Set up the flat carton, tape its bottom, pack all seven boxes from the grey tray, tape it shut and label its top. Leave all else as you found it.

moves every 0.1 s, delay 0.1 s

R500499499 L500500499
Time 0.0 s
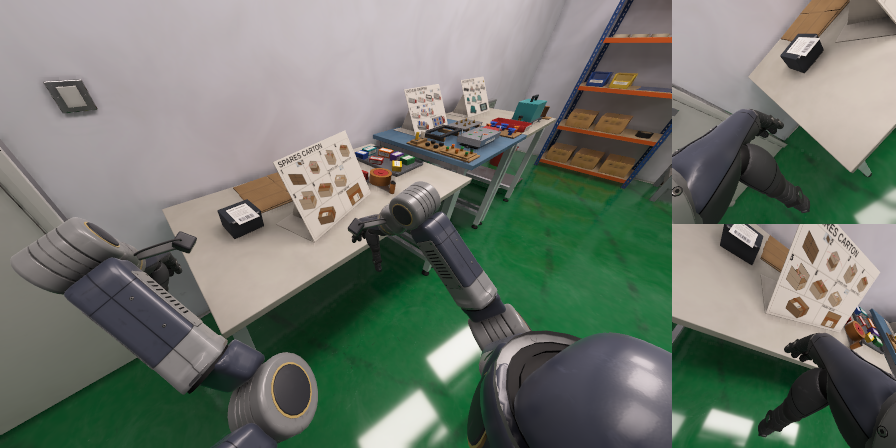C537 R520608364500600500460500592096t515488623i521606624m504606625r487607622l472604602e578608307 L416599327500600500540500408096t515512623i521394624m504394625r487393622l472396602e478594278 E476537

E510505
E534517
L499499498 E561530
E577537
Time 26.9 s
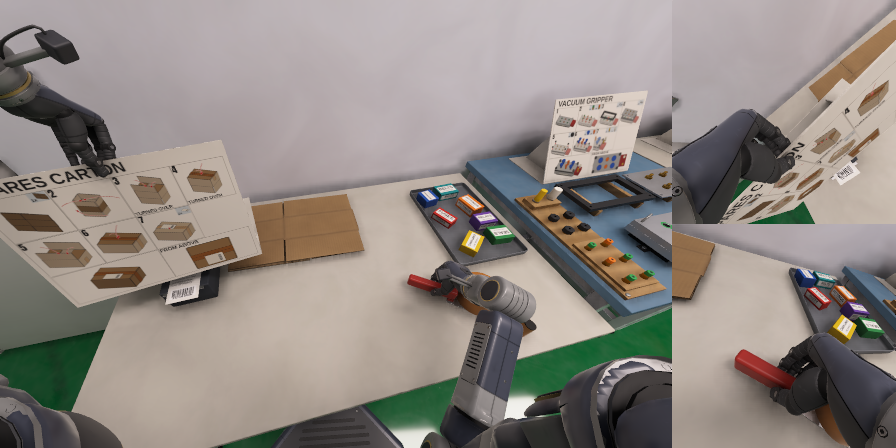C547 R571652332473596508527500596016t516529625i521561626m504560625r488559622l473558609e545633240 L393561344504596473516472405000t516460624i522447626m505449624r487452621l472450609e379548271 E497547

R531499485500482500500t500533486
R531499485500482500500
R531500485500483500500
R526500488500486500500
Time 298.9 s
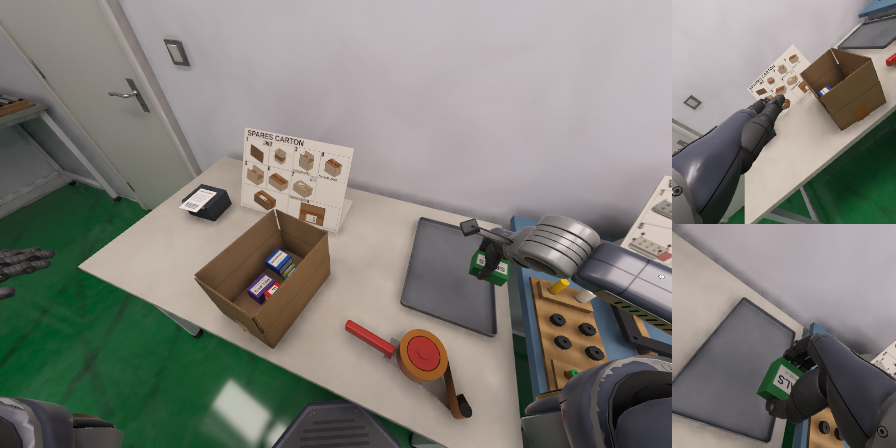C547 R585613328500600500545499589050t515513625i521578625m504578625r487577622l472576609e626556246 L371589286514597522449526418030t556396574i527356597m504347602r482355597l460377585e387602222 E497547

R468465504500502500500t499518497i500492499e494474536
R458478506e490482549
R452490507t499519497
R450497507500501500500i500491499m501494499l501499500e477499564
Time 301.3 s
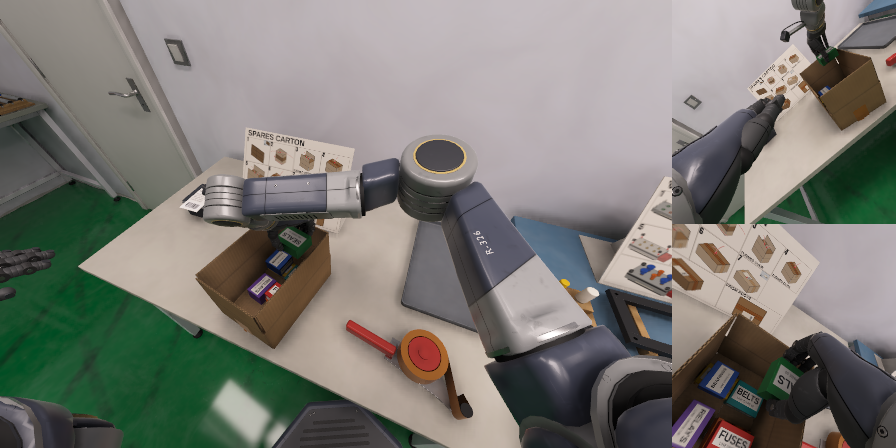C547 R471614344501600499554500584049t515513624i521578625m504578625r487577622l473577609e533550317 L372590285514597522449526418030t556396574i527356597m504347602r482355597l460377585e388602221 E497547

R501552498
R501549498
R501545499
R501536499
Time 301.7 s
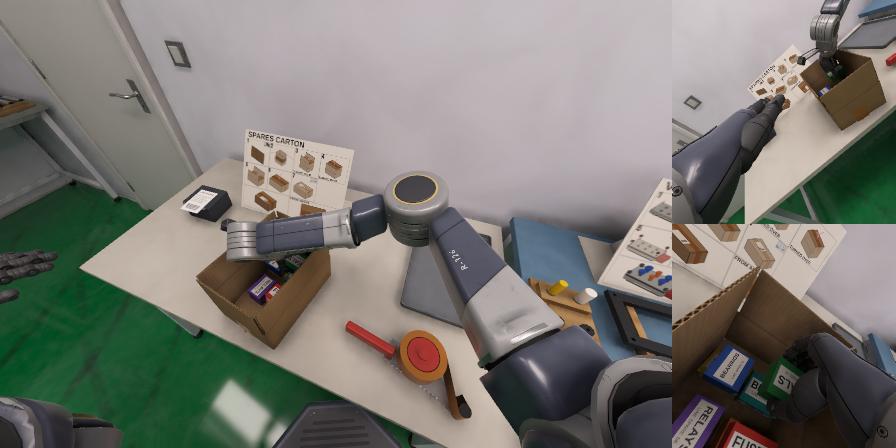C547 R471638344500600499554500584049t515514624i521578625m504578625r488578621l472577609e531564317 L372591285514597522449526418030t556396574i527356597m504347602r482355597l460377585e389603221 E497547

R501525499
R501514499
R501505499t500518497i500492499r500498500l501498500
hold
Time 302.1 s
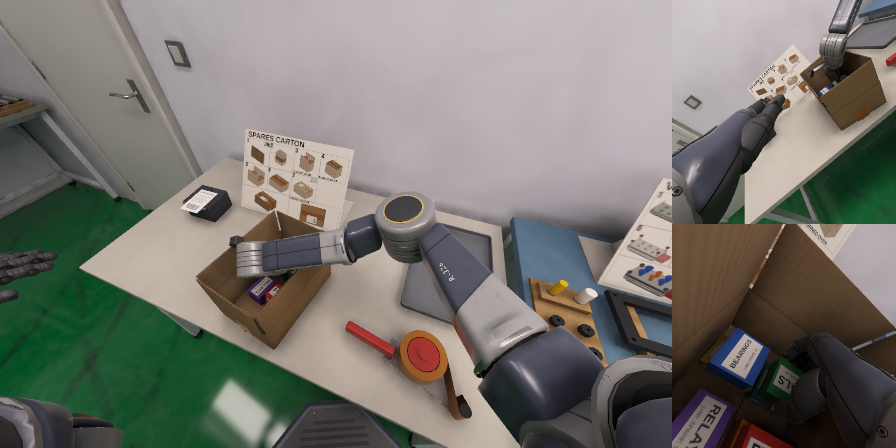C547 R471651344500600500554500584049t515514624i521578625m504578625r488578621l472577609e529571315 L372591285514597522449526418030t556396574i527356597m504347602r482355597l460377585e389602221 E497547

hold
hold
Rt500519497l500499500
R502500499t500520497
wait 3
R502500499500501500500t500510499i500496499m500497499r500499500
Rt499500500i500499500m500499500r500499500l500499500
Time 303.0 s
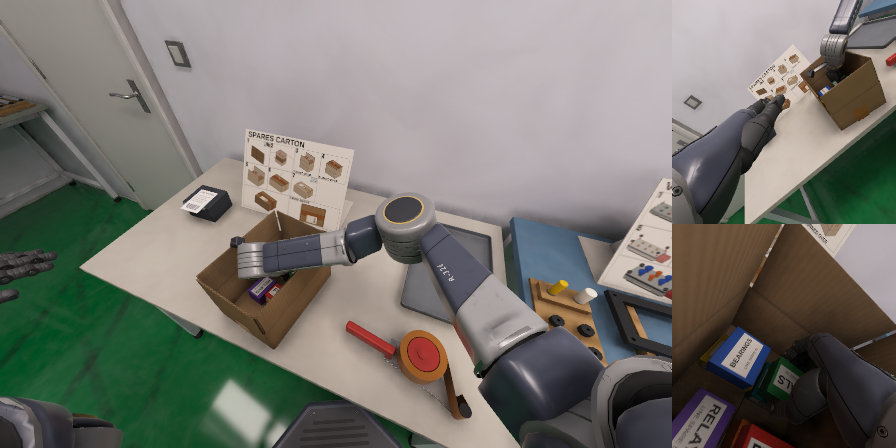C547 R471651344500600500554500584049t515513624i521578625m504578625r488578621l473577609e530572315 L372591285514597522449526418030t556396574i527356597m504347602r482355597l460377585e389602221 E497547

Rt500499500i500502500m500502500r500502500l500502500
Rt500498500i500503500m500503500r500503500l500503500
Rt500497500i500504500m500504500r500505500l500505500
Rt500493500i500507500m500508500r500508500l500510500
Ri500507500m500508500r500508500l500511500
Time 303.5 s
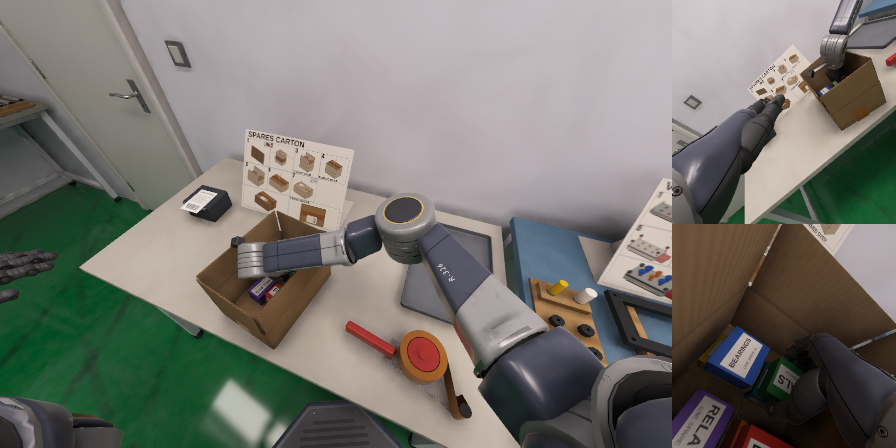C547 R472651344500600500555500584056t515510624i521581625m504581625r488581622l473580609e530572315 L372591285514597522449526418030t556396574i527356597m504347602r482355597l460377585e389602221 E497547

Rt500496500r500506500
hold
Ri500501500
hold
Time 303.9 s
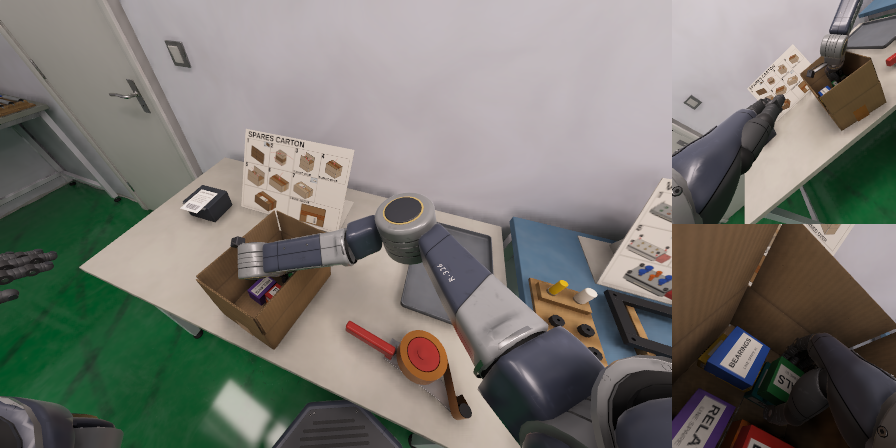C547 R472651344500600500555500584069t515504624i521588625m504589625r488589622l473589609e530572315 L372591285514597522449526418030t556396574i527356597m504347602r482355597l460377585e389602221 E497547

hold
R501486499
R501464499
R500449499e506472505 L509496506499503502500
R501445499e505469504 L523491519498509507500
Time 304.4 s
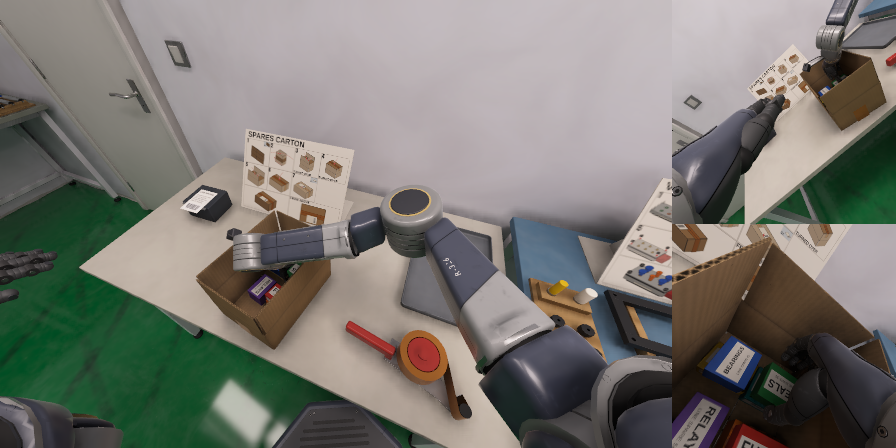C547 R472641344500600500555500584069t515504624i521588625m504589625r488589622l473589609e531568316 L372591286514597522448526418030t556396574i527356597m504347602r482355597l460377585e389602221 E497547

R501445500e505470502 L533488529497513510500e493494510
R501445500e504472501 L536487532496514510500e484484522
R501447499500498500500e503473499 L536487532496514510500e481476521
R499451498500495500500e504475498 L536487532497514510500e480468517
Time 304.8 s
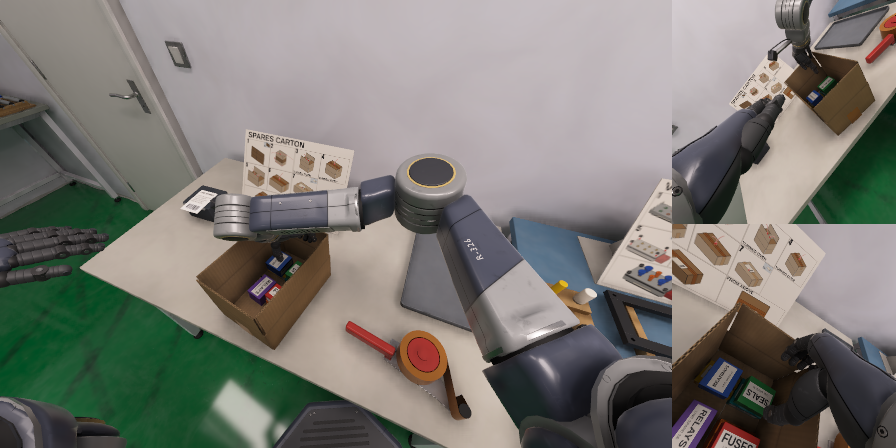C547 R471617344500600500555500584069t515504624i521588625m504589625r488589622l473589609e533555318 L385586298504599515431513429030t556396574i527356597m504347602r482355597l460377585e383597228 E497547

R497457498500491500500e504477498 L535487531497514510500e480458514
R494466497500486500500e506482498 L535488530497514510500e482456521
R493471497500482500500e508484499 L536487530497514510500e486456530
R493472497500481500500e509485499 L536487531497514510500e490456536
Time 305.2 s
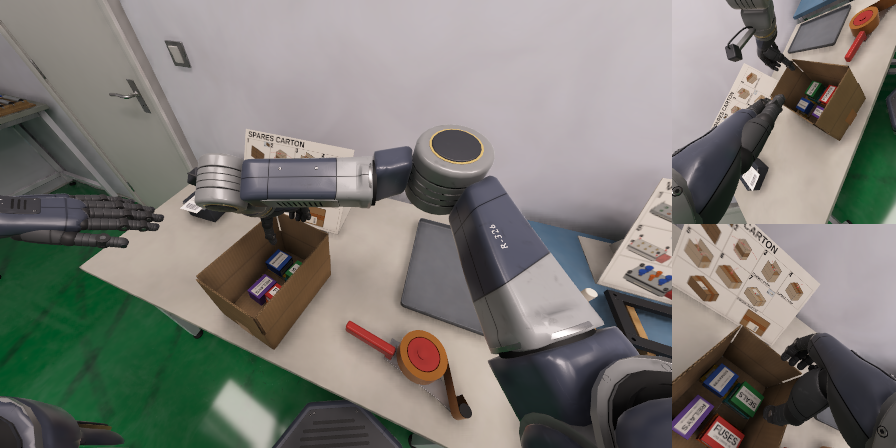C547 R469600344500600500540500592069t515504624i521588625m504589625r488589622l473589609e536545317 L400581312490599510416497445030t556396574i527356597m504347602r482355597l460377585e375580236 E497547

R493472498500481500500 L535487532497514510500e497460544
R493472497500481500500 L536488531497514510500e503467548
R493471497500481500500 L536488530497514510500
R493471497500481501500 L535488530497514510500
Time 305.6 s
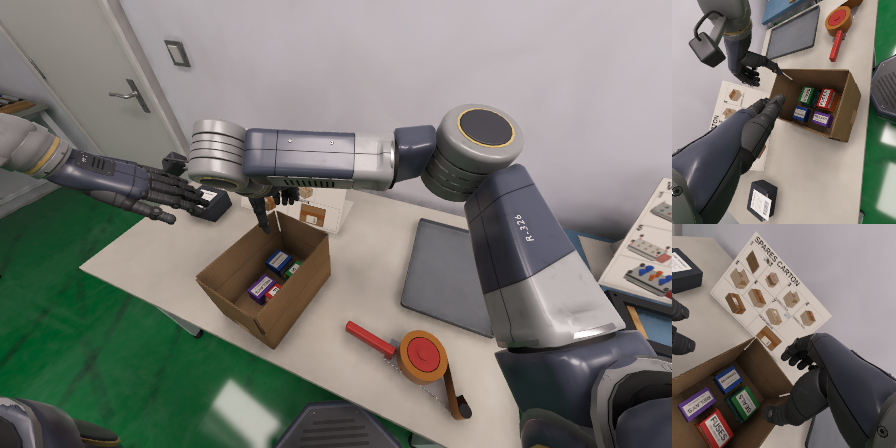C547 R465588343501600500512500599069t515504624i521588625m504589625r488589622l473589609e541538316 L414576326477597508408481465030t556396574i527356597m504347602r482355597l460377585e373563255 E497547

R495478497500486501500 L528490523498511507500
R498489498501493500500 L514495510
hold
R499500497500500500500 L499499498501500500500
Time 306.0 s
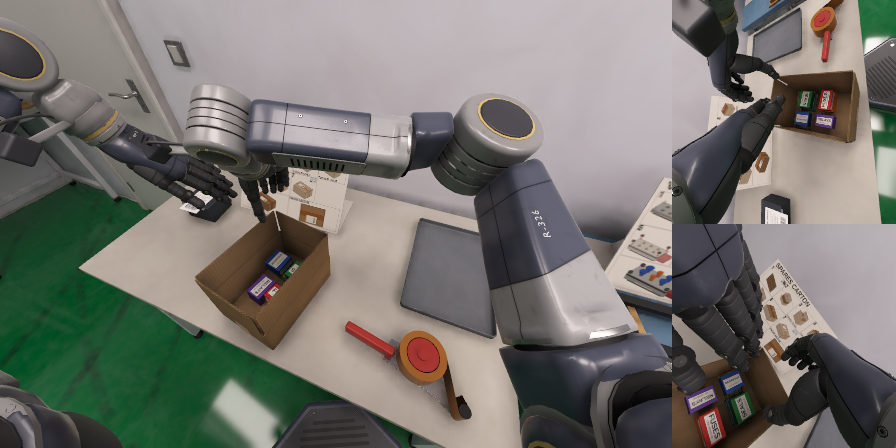C547 R463580342500600500495500600069t515504624i521588625m504589625r488589622l473589609e543535315 L423573334470595508407472477030t556396574i527356597m504347602r482355597l460377585e378554270 E497547

hold
R502500500t500499500i500503500
Rt500490500i500514497m500507499r500503500l499503499
Rt500475494i500525492m500518495r500513498l499510496
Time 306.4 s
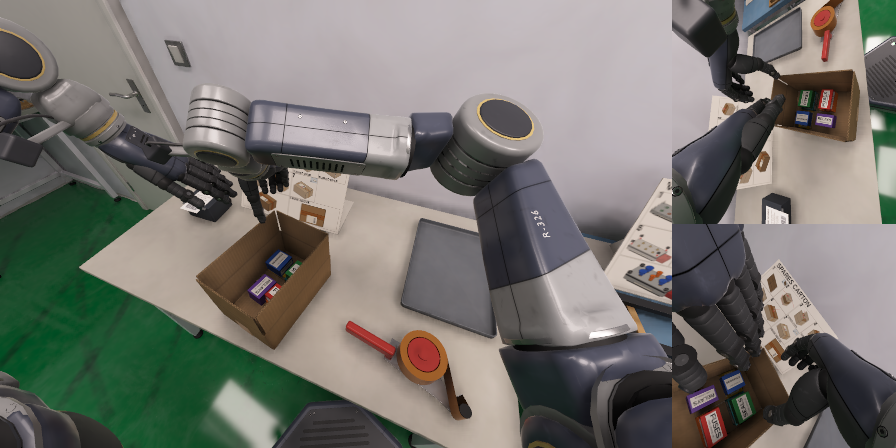C547 R463580342500600500495500600071t515504624i521590625m504589625r488589622l473589609e543536315 L423573334470595509407472477030t556396574i527356597m504347602r482355597l460377585e379554271 E497547

Rt500466486i500532485m500529490r500527492l498519491
R501499498t500472485i500527485m500534485r500530488l498526484
Rt500483487i500517489r500527486l497526478
Rt500494494i500507495m500512492l498518483
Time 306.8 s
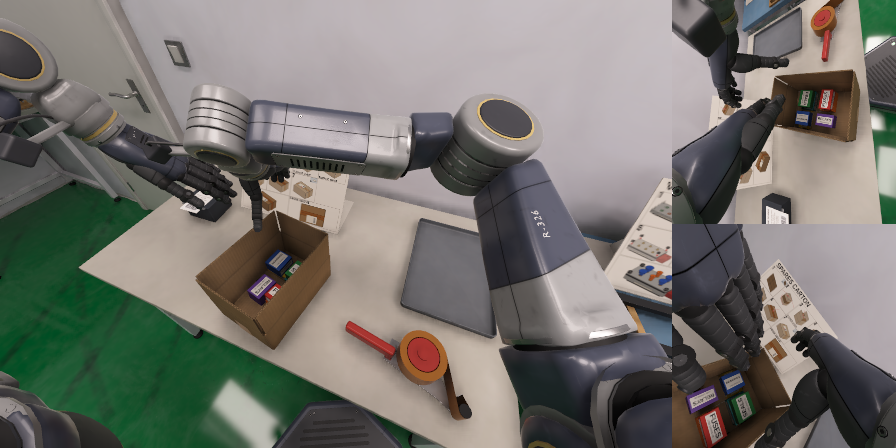C547 R463580342500600500495500600096t515468611i521626610m504624613r487619612l471612597e544536315 L423573334470595509407472477030t556396574i527356597m504347602r482355597l460377585e379554271 E497547

Rt500497496r500508494
Rt500499498
B499502497
B497509490
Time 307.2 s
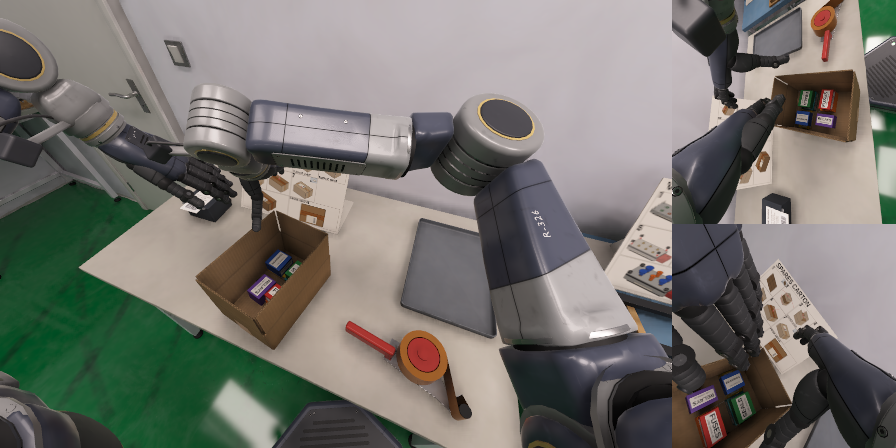C547 R463580342500600500495500600096t515464606i521630607m504630608r487630604l469625583e543535315 L423573334470595509407472477030t556396574i527356597m504347602r482355597l460377585e379554271 E497547

B493519479
B490528468
B487537458
B485545449
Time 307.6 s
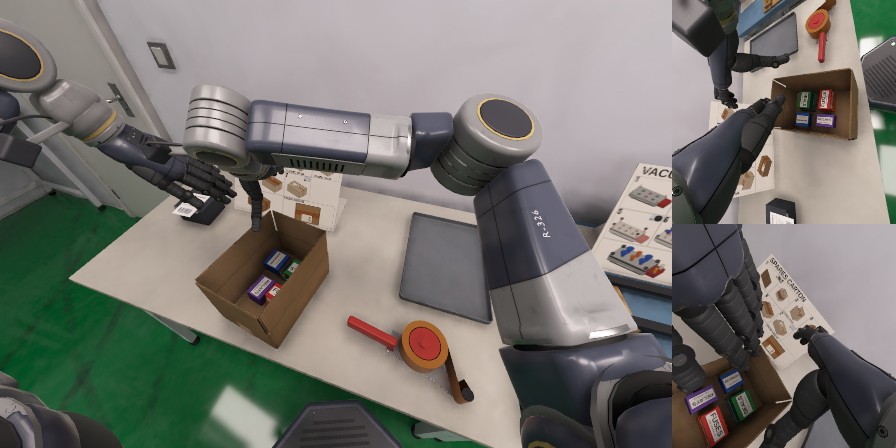C547 R463580342500600500495500600096t515464606i521630607m504630608r487630604l469625583e543535317 L422572333470595509407472477030t556396574i527356597m504347602r482355597l460377585e379554269 E497547

B483551442
B482556437
B481559433
B481560431
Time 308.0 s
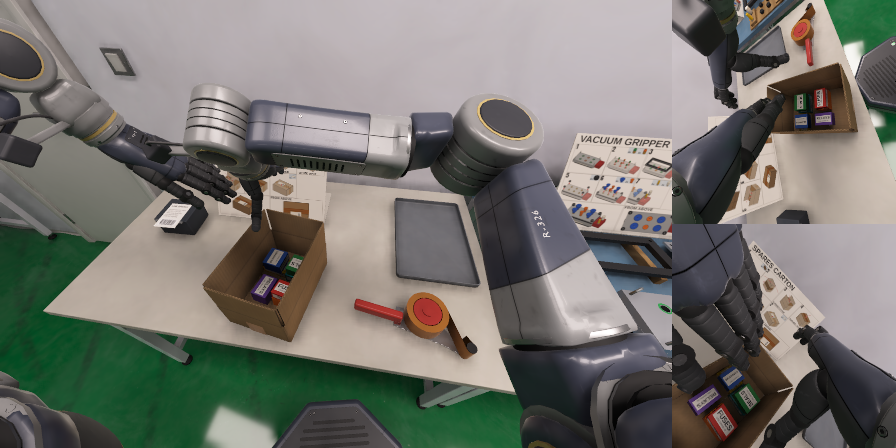C547 R463580342500600500495500600096t515464606i521630607m504630608r487630604l469625583e544536318 L422572334470595509407472477030t556396574i527356597m504347602r482355597l460377585e380554269 E497547

B482560432
B482558434
B483554438
B484549444
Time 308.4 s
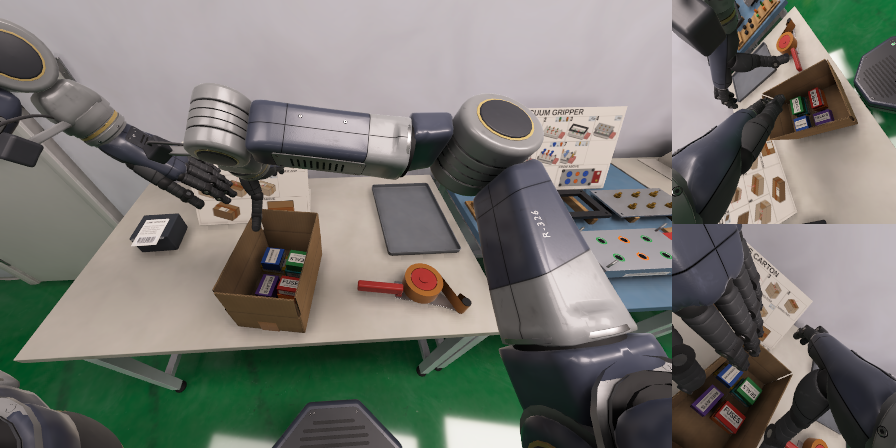C547 R463580342500600500495500600096t515464606i521630607m504630608r487630604l469625583e544536318 L423573334470595509407473477030t556396574i527356597m504347602r482355597l460377585e381554270 E497547

B486542451
B488534460
B491525471
B494516482
